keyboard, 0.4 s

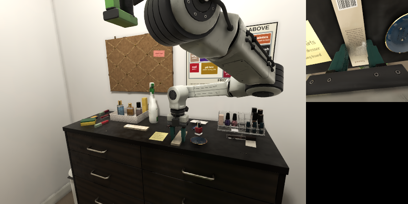R 108 347 709, 0 100 -1, 90 0 -43, 42. Base. Camera 361, -1 22 98, 100 5 0

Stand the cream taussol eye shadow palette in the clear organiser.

> d4 r46 w8 k1 e2 x7
